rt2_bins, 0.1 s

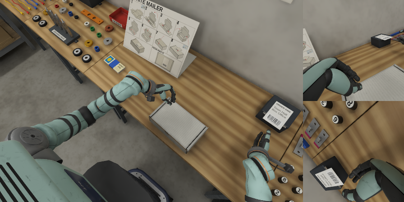R 624 -308 964, 99 10 0, 0 1 -100, 27, tips 13 19 104, 18 59 106, 4 58 105. L 510 62 989, -6 -52 -85, -99 12 0, 3, tips 13 -31 104, 17 -48 105, 3 -47 105. Base. Camera 213 -143 1678, 32 35 -88, 63 -77 -8

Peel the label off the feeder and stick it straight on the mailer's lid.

0 138 127 118 127 128 128 170 128 128 128 128 128 128 128 128 128 128 128 128 128 128 128 241 128 128 128 128 128 128 128 128 128 128 128 128
